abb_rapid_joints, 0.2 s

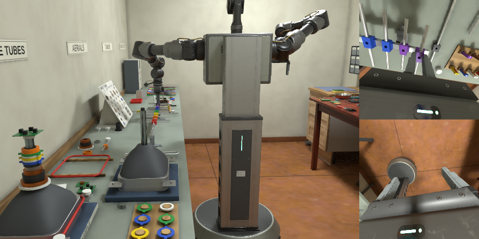R joints 136 53 -128 132 -73 20 156, 398 -358 313, 0 -1 -100, 11 -99 1, 110. L joints 93 56 -115 89 -68 2 34, 506 470 110, 0 0 -100, 100 0 0, 17. Torso joints 757. Base. Camera -1772 338 516, 97 -1 -23, -1 -100 -2
T_ROB_R: MoveAbsJ [135.9,52.5,-128.2,131.7,-73.1,19.6,156.4], vmax, fine, tool0;
T_ROB_R: g_MoveTo 110.0;
T_ROB_L: MoveAbsJ [93.2,55.9,-114.9,89.4,-67.7,1.9,33.6], vmax, fine, tool0;
T_ROB_L: g_MoveTo 16.7;
Set_torso [756.9];
Set_base [0.0,0.0,0.0];

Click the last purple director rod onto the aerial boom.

T_ROB_R: MoveAbsJ [135.9,52.5,-128.2,131.6,-73.1,19.6,156.3], vmax, fine, tool0;
T_ROB_L: MoveAbsJ [92.4,55.4,-114.9,88.3,-67.1,2.0,33.6], vmax, fine, tool0;
T_ROB_L: g_MoveTo 0.0;
Set_base [0.1,0.0,0.0];
